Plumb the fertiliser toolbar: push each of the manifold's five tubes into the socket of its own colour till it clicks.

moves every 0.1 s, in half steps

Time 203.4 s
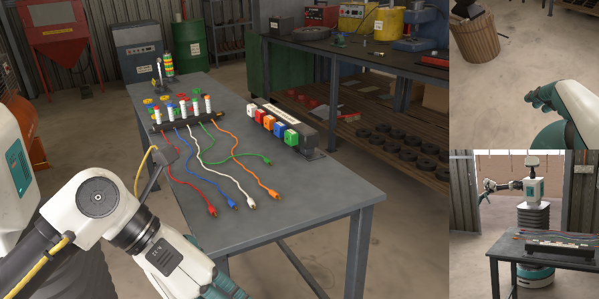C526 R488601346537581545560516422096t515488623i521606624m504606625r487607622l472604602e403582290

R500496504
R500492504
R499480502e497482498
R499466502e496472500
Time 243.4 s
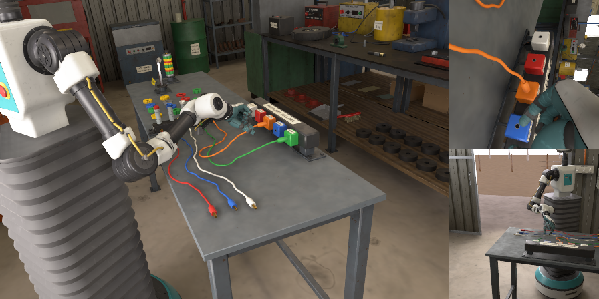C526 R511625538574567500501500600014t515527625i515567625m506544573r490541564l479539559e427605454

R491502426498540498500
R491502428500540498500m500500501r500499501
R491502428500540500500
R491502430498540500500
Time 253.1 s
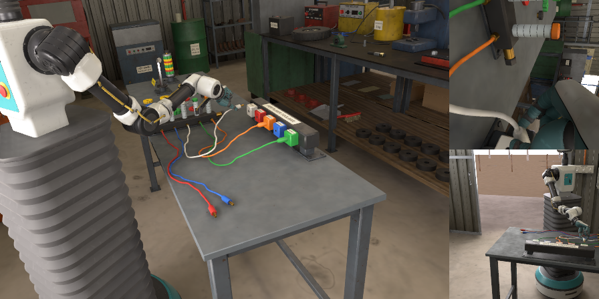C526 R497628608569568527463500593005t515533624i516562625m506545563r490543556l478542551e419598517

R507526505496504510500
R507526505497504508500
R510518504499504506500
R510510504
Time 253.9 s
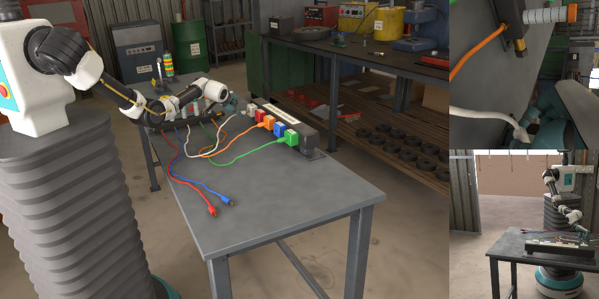C526 R501635610565572524466499594005t515533624i516562625m506545563r490543556l478542551e425593520

R509496505
R506496503
Rt500511496i501491497
Rt500513496i502489497
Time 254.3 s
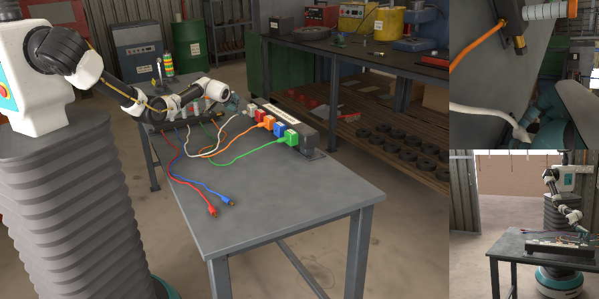C526 R503635611565572524466499594004t517534624i516562625m506545563r490543556l478542551e426592522

Rt500515495i502487496
Rt500519493i503481493l500500501
R506492501500498500500t502530486i505471486m500500501r500500501
R512490502500496500500t503536482i506466482
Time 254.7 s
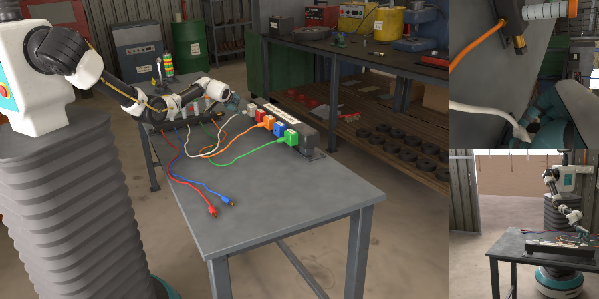C526 R503635611564573524466499594003t517535624i516561625m506545563r490543556l478542551e427591522

R516488500500496498500
R520488501500496498500t502535482i507466482r500500499
R520490501500494498500m500500499
R520490501500494498500l501500499
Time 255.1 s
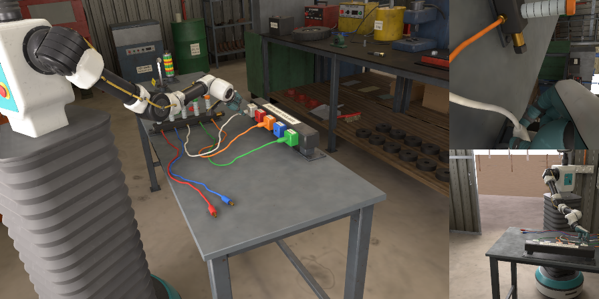C526 R505635611563573526462500592002t517536624i516561625m506545563r490543556l478542551e430589522

R522488501501496496500
R524488502501496496500
R526488502
R528488502503498496500
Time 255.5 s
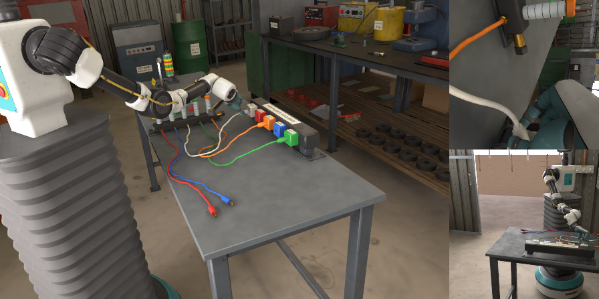C526 R506635611562573528458500591002t519536623i516561625m506545562r490543556l478542551e432587523

R528488502
R528488502501500496500
hold
hold
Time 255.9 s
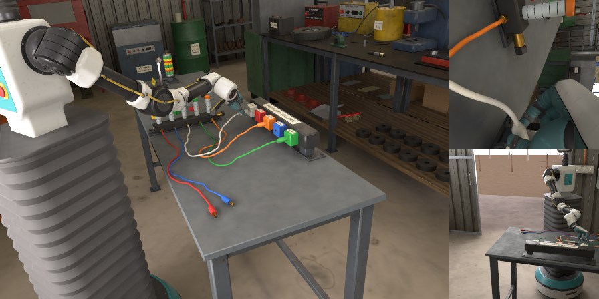C526 R506635611561574529457500590001t521537623i516562625m506545562r490543556l478542551e433586523

hold
R518488499t499536480i507463479
R510488498t500536480
R510488498i508462479
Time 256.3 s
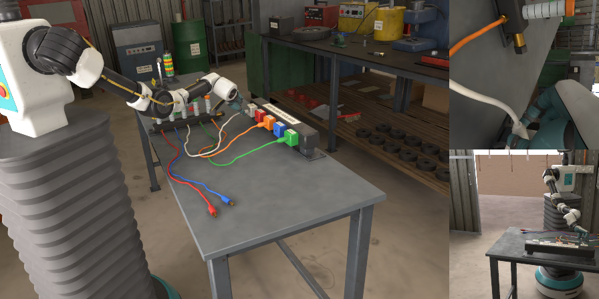C526 R506634611561573529457500590001t521537623i516562625m506545562r490543556l478542551e433587522

Rt500536480
R516488500
R522488503
R526488504
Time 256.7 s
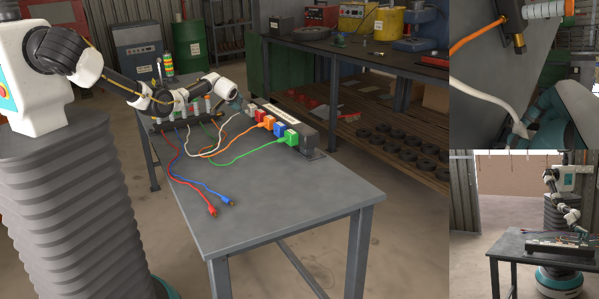C526 R507634612561574529457500590001t522538623i515562625m506545562r490543556l478542551e433586523

R528488504
R528488502
R528490502
hold
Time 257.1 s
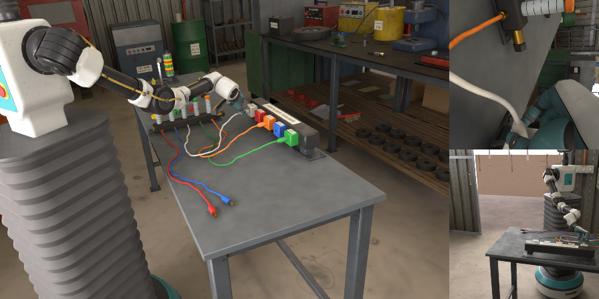C526 R508634612561574530457500590000t524538622i515563625m506545562r490543556l478542551e434584524

hold
hold
R510492500502502498500
R502496500500500498500
R496496497500500500500
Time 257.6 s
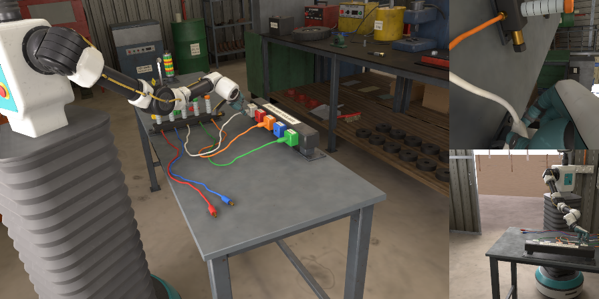C526 R508634612561573530456499590000t524538623i515563625m506545562r490543556l478542551e434585523

R493496495
R492496497
hold
hold
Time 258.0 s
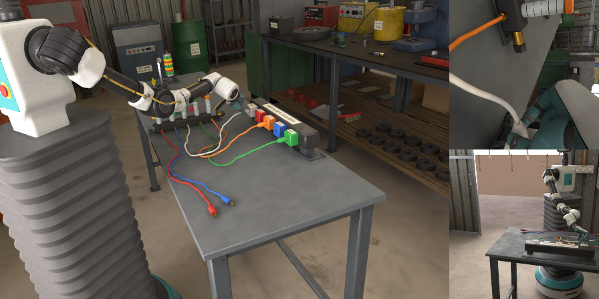C526 R507634612561573530456499590001t522538623i515563625m506545562r490543556l478542551e433587522

R494496497
Rt499528487i506469486
R496496497t500510497i502489497
R498498498500498500500t500499500i500501500
Rt500497500i500503500
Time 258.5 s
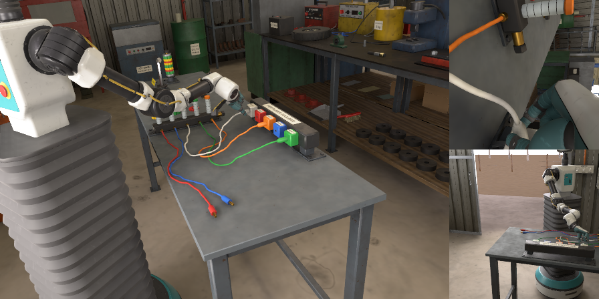C526 R507634612561573531456499590003t523537623i515565626m506545562r490543556l478542551e433586522

R496496499t500496500i500504500
R488484496
R481470489
R474458470500506498500t497495501i500499500m500499505r500499504l500498504
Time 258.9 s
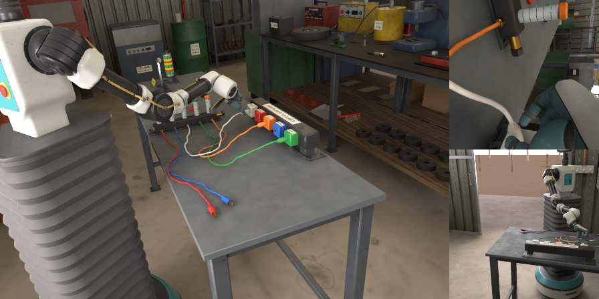C526 R505631610561573531456499590008t522533623i515568625m506545563r490543556l478542551e432589521

R472452447500512498500t495494501m500499506l500499503
R478462420500518498500t494495501m500501507r500498507l501498506
R493478400500524498500t496497500m500500506r500499504l500499503
R505492389498530498500t497498500m500500505r500500502l500500503
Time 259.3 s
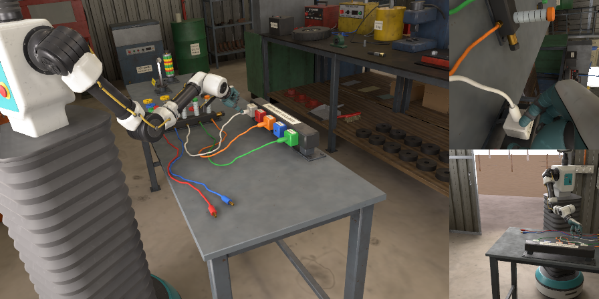C526 R502625592565572521470499595013t516528624i515567626m507544571r490541562l478540556e425601508

R511498388498532498500m500499504r500500502l500500502
R513502393498534498500r500499503
R511502390498536498500
R511502392499536496500r500500502l501500501
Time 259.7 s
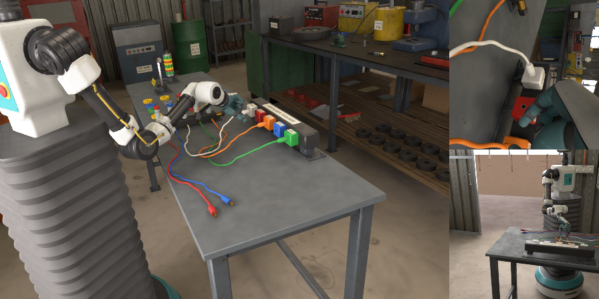C526 R505626568570572504494500600013t515527624i515567625m507543574r490540565l478540558e421608491

R511502392499538496500
R507502394496540497500
R502500395496540497500l500499501
R496502394496540497500
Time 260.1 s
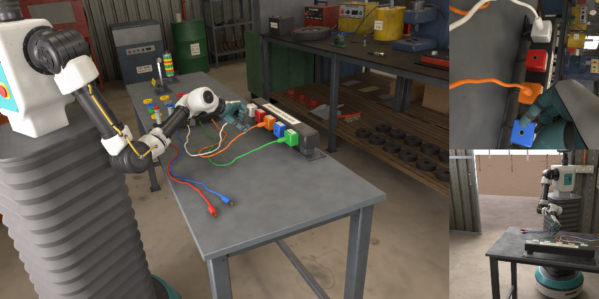C526 R507626544569570483522501597013t515527624i515567625m507543574r490540566l479539559e418611475

R490502395499540496500
R484502396499540496500
R478502397496540497500
R476502397496540497500
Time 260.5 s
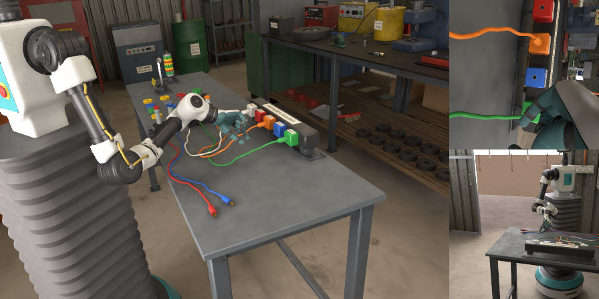C526 R504627524564569466546501589013t515527624i515567625m507543574r490540566l478539560e415611459

R474502397498540498500
R472502396498538498500
R474502397496538497500
R474502395496538497500
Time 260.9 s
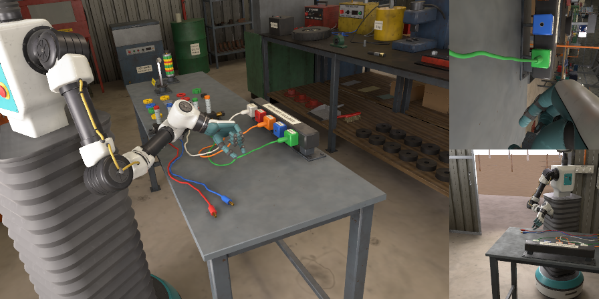C526 R498628501553568449568501573013t515527624i515567625m507543574r490540566l478539560e413606443

R474502393496536497500
R474504395496534497500
R475508399498532498500
R477518411498526500500
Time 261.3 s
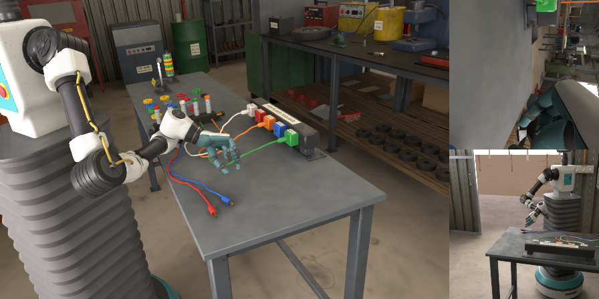C526 R492630475539566436585500552013t515527624i515567625m507543574r490540566l478539560e416594425

R481528424498522500500
R487536451498516500500
R492540472498512500500
R496536489
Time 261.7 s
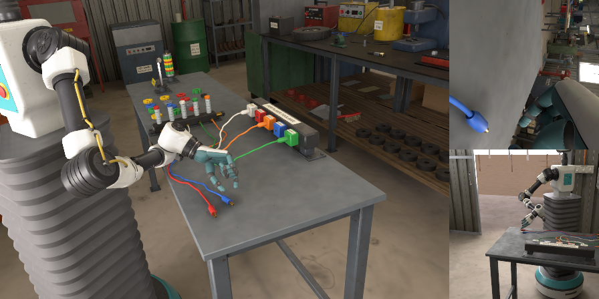C526 R489638465532566432590500543013t515527624i515567625m507543574r490540566l478539560e415590419

R498526500
R499512504
R499504504
hold
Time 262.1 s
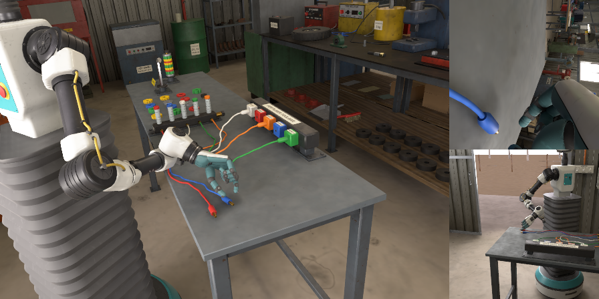C526 R489641465532565432590500543013t515527624i515567625m507543574r490540566l478539560e412592420

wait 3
R501496504
hold
R501498504
hold
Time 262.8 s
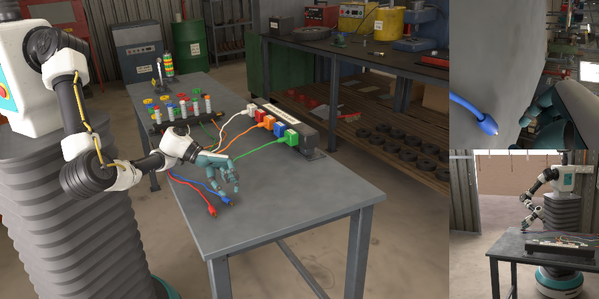C526 R489641465532565432590500543013t515527624i515567625m507543574r490540566l478539560e412592421

hold
hold
R485504518500490500500
R473514530500482500500
R471526530500478500500
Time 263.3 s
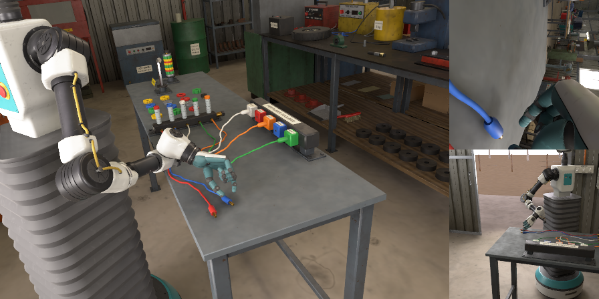C526 R487642468537565434588500548013t515527624i515567625m507543574r490540566l478539560e407595422

R479536521500478500500
R488536510500484500500
R497526506
R499512504
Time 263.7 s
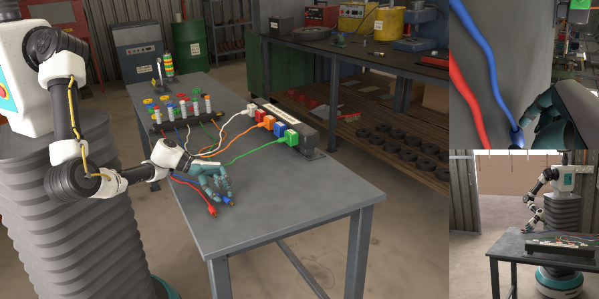C526 R484649471544565438582500558013t515527624i515567625m507543574r490540566l478539560e401597423

hold
R500498502
hold
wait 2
Rt500504500i500495500
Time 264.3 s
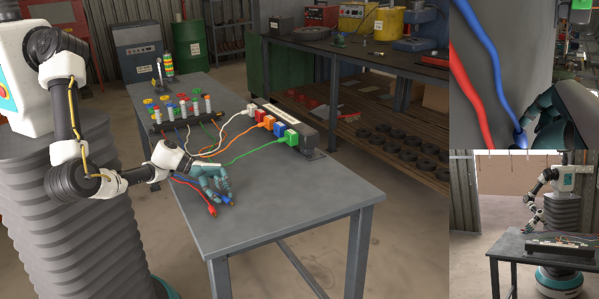C526 R484650471544565438582500558013t515527624i515567625m507543574r490540566l478539560e401597423

hold
Rt500504500i500494500
Rt500504500i501494500
Rt500504500i501494500
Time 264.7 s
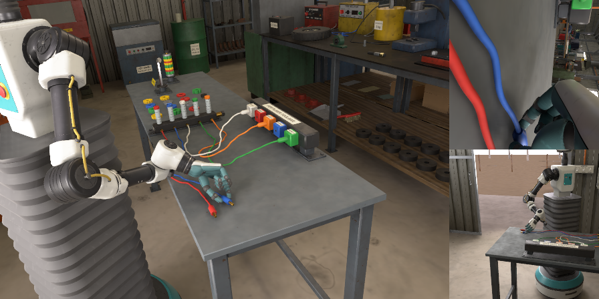C526 R484650471544566438582500558007t515530624i515562626m507543574r490540566l478539560e401597423

Rt500503499i501496498
Rt501510497i502489496m500500498r500500498l501501498
Rt502518494i503482493m500500497r500500497
R500488502t502517494i503484494m500500497l501500497
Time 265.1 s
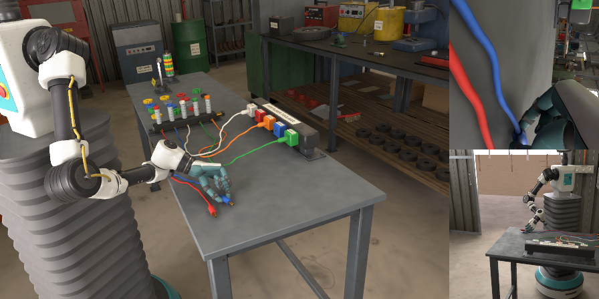C526 R484650471544565438582500558005t515532624i516559625m507543572r490540564l479539558e401597423

R499470504500498500500i503484494m500500497r500500497l501500497
R500448510500492500500t501510497i501490497m500500497r500500497
R503428521500482500500t501508498i500491497m500500497r500500497l500500498
R510424538498472500500m500500497r500500497l500500498
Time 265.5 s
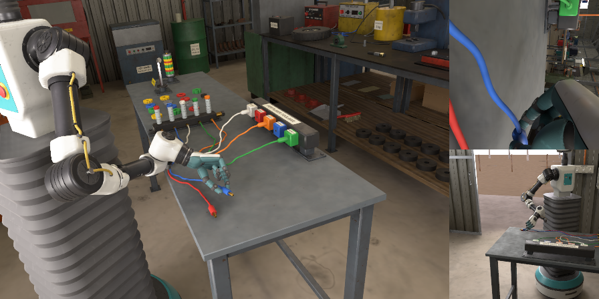C526 R485640473548566442578500563005t515532624i516560625m507544569r490540561l479539555e406591417

R517436561498466500500m500500497l500500498
R520456576500464500500m500500497r500501497l500501498
R520472580500462500500
R520482578500462500500t501511497i501490497m500501497l500501498
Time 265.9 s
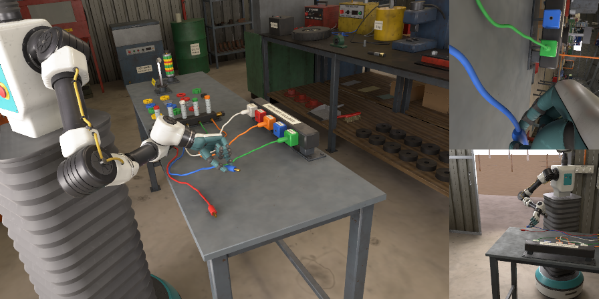C526 R490631487561565455559500581005t515531624i516559625m507544565r490541558l479540553e415588417

R520486576500462500500t502513496i502488496r500501499
R521488574502464500500t502515495i503486495l500501499
R521488572502462500500t502517495i503484494r499501499
R521488572500462500500t502518494i503482493r499501499
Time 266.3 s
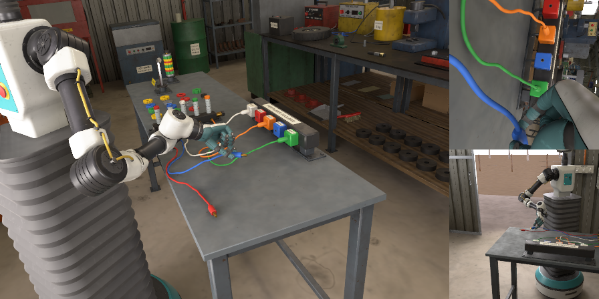C526 R495628503571565474535500594005t516532624i517559625m507545563r490542557l478541551e419591422

R521488572500462500500t502519493i502481492
R521488574502462500500r500501499
R521488572500462500500t502519494
R521488574500464500500
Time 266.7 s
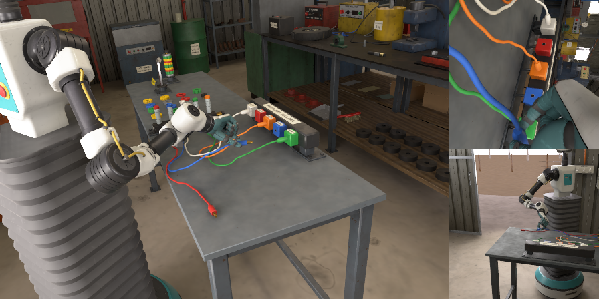C526 R499626517575565492511500599005t516532624i516559625m507545563r490543556l478541551e425593428

R523490574500464500500
R528488577500462500500
R534488580500462500500
R539492575500466500500
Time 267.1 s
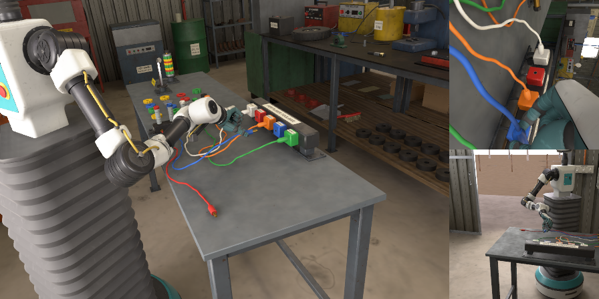C526 R506624535575565514482500598005t516532624i516559625m507545563r490543556l478541551e431597440

R542498565500470502500
R545500552500474502500
R543502537502482500500
R535502524502490500500
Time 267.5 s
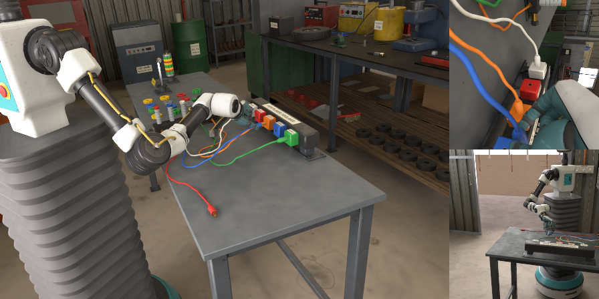C526 R515625547571565527464500593005t516532624i516559625m507545563r490543556l478541551e439597452

R524502514500494500500t502517494i503484494
R515498508t501510497i502490497
Rt501508498i501492498
hold
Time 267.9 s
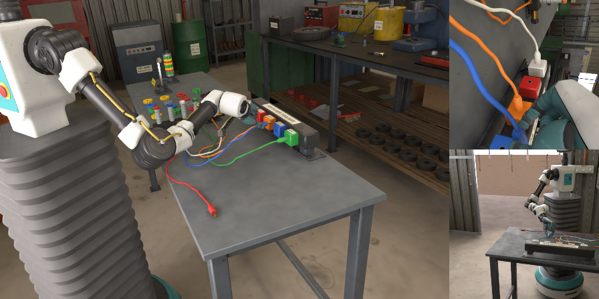C526 R519625549570565529462500592005t516532624i516560626m507545563r490543556l478541551e441597456

hold
hold
hold
R496498497
hold
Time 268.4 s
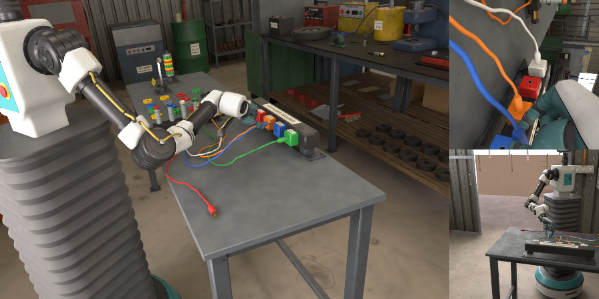C526 R519625549570565529462500592006t516531624i516560626m507545563r490543556l478541551e441597456

hold
hold
R501512504499500506500
R507528507496502510500
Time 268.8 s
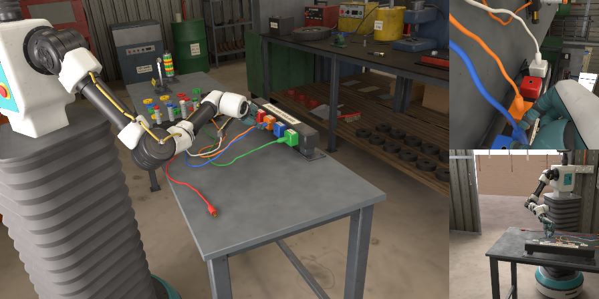C526 R519627549569567529462500592006t516531624i516560626m507545563r490543556l478541551e441597457

R511534510494502511500
R511532510496500512500
R513520510
R513510506
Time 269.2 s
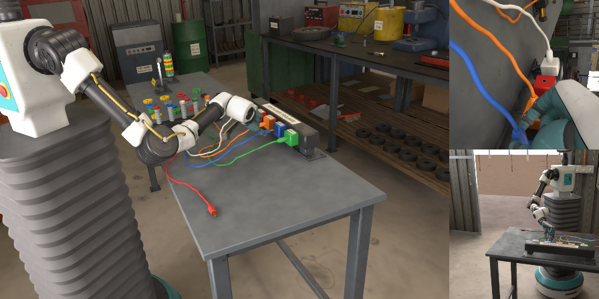C526 R522633550564572527462499593006t516531624i516560626m507545563r490543556l478541551e442598464

R511502506498500500500
R509498505
R511494506
R512496504
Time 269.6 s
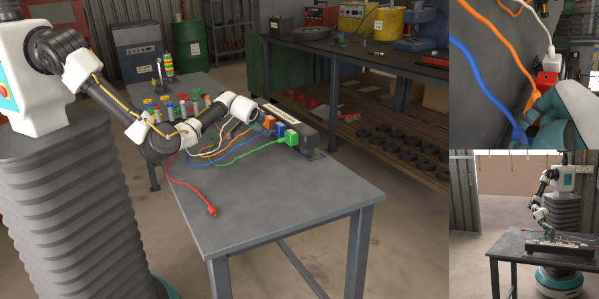C526 R525635552564572526462500593006t516531624i516560626m507545563r490543556l478541551e444597467

R506496503
Rt499511497i502489496
Rt499513496i502487495
Rt499515495i502485494
